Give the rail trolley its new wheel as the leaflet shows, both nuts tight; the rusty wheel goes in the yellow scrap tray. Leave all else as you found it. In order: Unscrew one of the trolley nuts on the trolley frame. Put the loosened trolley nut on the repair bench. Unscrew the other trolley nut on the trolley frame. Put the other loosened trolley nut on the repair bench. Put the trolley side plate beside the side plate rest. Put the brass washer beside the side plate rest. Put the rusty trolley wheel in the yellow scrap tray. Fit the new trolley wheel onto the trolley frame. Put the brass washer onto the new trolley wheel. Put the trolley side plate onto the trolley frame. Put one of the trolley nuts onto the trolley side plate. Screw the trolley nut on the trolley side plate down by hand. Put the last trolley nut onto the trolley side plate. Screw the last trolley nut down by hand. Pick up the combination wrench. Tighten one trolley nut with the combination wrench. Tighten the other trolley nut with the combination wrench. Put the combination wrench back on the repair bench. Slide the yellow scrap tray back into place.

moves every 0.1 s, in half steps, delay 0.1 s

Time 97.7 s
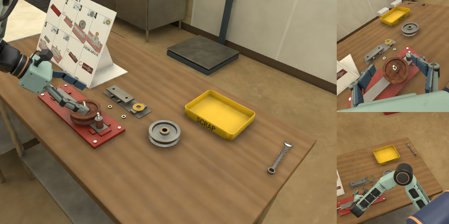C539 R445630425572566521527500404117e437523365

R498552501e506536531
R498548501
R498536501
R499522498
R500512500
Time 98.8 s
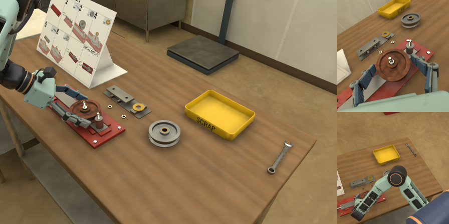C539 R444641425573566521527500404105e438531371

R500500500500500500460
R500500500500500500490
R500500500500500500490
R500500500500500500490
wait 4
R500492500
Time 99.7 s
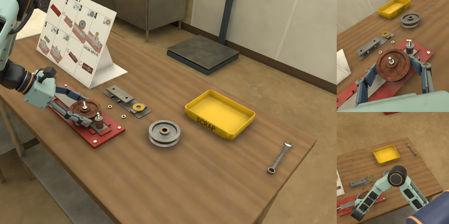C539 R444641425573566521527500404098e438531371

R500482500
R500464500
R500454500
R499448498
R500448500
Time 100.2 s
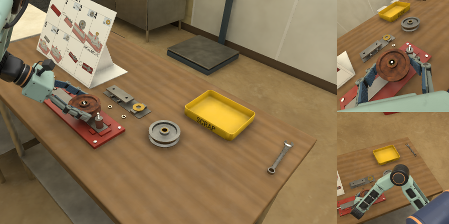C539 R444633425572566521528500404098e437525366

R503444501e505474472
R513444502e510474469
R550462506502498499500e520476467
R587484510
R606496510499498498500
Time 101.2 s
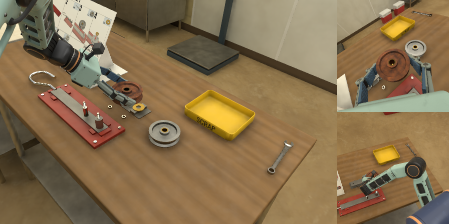C539 R484623430572566523531499405098e452518351

R602496512502498499500
R606496510502498499500
R604494511502496499500
R602494512
R607494512501498497500
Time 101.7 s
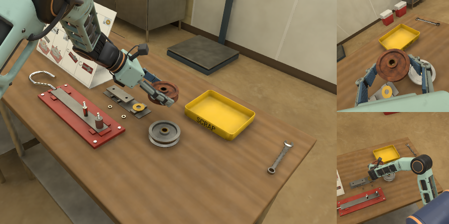C539 R513623433571566525533500406098e463522347

R603496514502498499500e542528492
R602494512502496499500
R604492511
R604492511
R602496512502498499500
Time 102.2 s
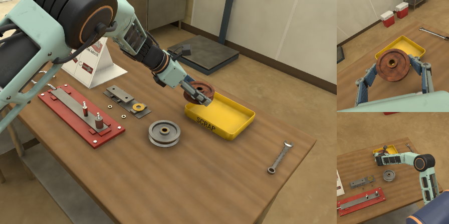C539 R539623435570566526535500406098e472528346

R594504510501496497500
R578512510
R543528507e525542507
R514540504
R498532501
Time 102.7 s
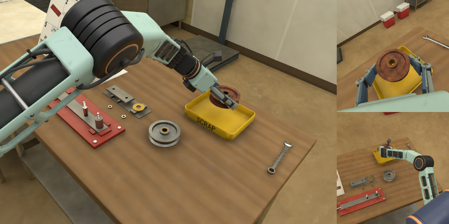C539 R559631437570566527536499407098e481542347

R495512503
hold
hold
hold
hold
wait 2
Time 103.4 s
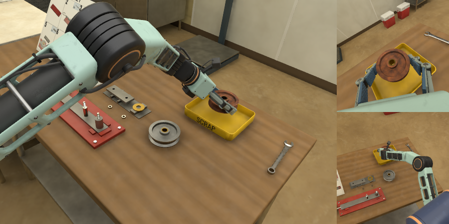C539 R559633438570566527537499407098e481543348

R496492498
hold
hold
hold
R501522497
R502548496502498499500
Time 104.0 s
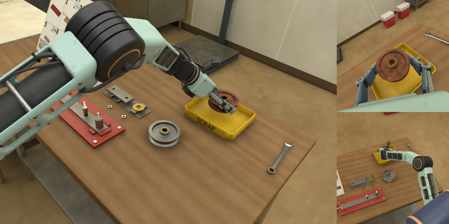C539 R558633438570566527537499407098e481543348

R502554496
R498536497500500500500
R496516498
R497508499
R499502498
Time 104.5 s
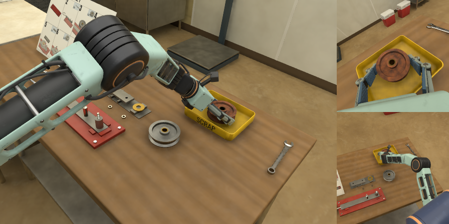C539 R559645437570566528537500407098e482549351

R497502499
hold
hold
R499496498500500500500
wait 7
R500498500500500500514
R500498500500500500512
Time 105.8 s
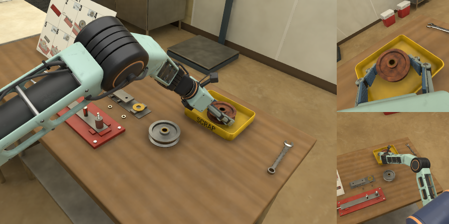C539 R559645437570566528537499407098e482549351

hold
hold
hold
hold
hold
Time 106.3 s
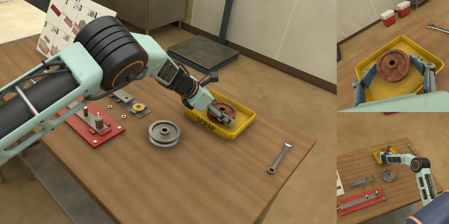C539 R559644437570566528537499407110e482549351

hold
R499498498
R499486498
R500470500
R498446501501500502500
R490434494501500502514
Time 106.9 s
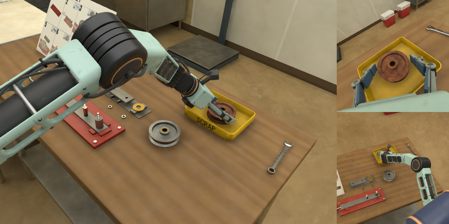C539 R559640437570566528537499407110e481545349

R459448477500502500500
R430476462498504501500e475442477
R415492453498506501500e473444477
R409498447499506503500e467446480
R404500447499506503500e465450483
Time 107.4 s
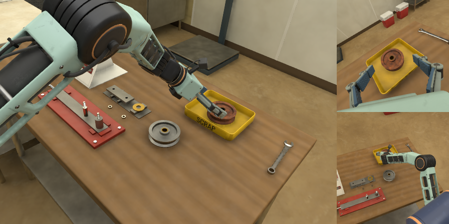C539 R546630430570566526535500406124e476532344

R404502447498506501500e464456486
R406502446498508501500e465460488
R406502446499508503500
R406504446499506503500
R420510454497506502500
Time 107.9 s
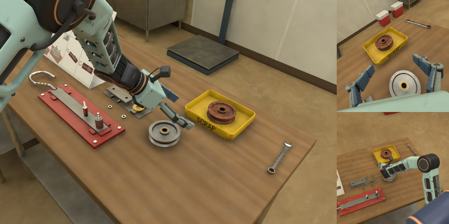C539 R520630415571567523530501405124e466520340

R454522473
R483532491
R497526499
R500514500
hold
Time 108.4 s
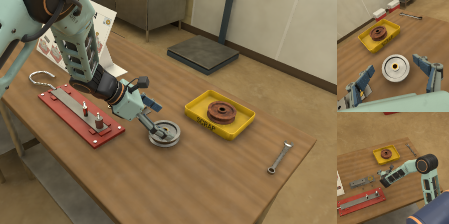C539 R508636409571567520527500404124e463519342

hold
R500500500
hold
hold
R500502500
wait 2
R500500500500500500503
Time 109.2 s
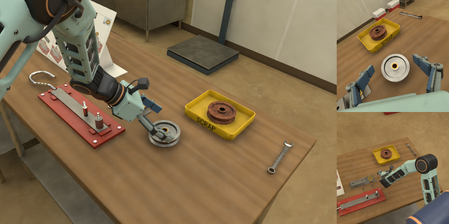C539 R509636409571567520527500404124e463519342

R500502500500500500503
R502504499500500500495
R503506501
R503510498
R502512499500502500500
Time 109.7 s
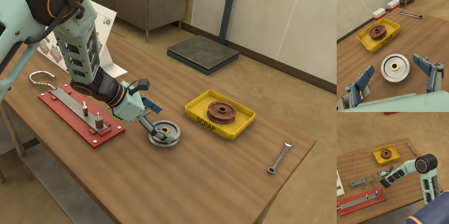C539 R509637409571567520527500404122e464520343

R502510499
R500510500
R500510500
R500510500e512510500
R500512500e512510500
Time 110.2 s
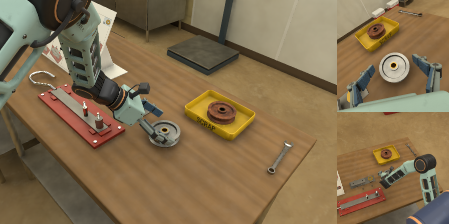C539 R509640408571567519526500404122e466522344

R500512500
R500510500
R500510500
R500512500
R500512500
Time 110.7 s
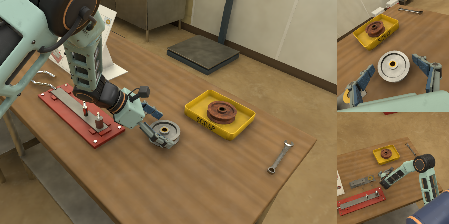C539 R509643408571567519526500404122e467525346

R500510500
R500508500
R500508500
hold
hold
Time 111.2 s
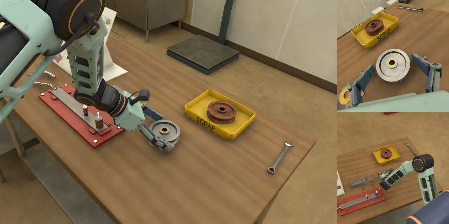C539 R509646408571567519526500404122e468526347

R500500500500500500460
R500500500500500500460
R500500500500500500460
R500500500500500500460
R500500500500500500460
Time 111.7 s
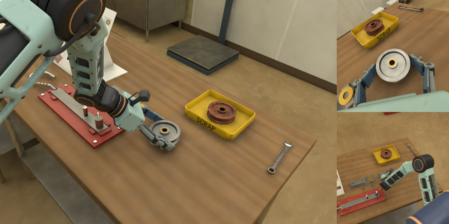C539 R509646408571567519526499404096e468526347

R500502500500500500490
R500500500501500502490
R500490500501500502490
R500472500
R498442501501500497500
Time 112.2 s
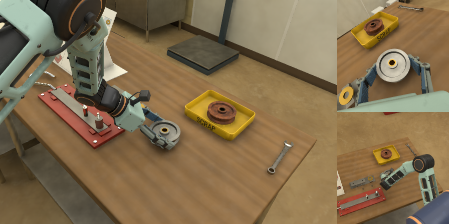C539 R509645408570568519527500404095e467525345

R494416501
R480414505
R464426509
R442448515e468476493
R423466519
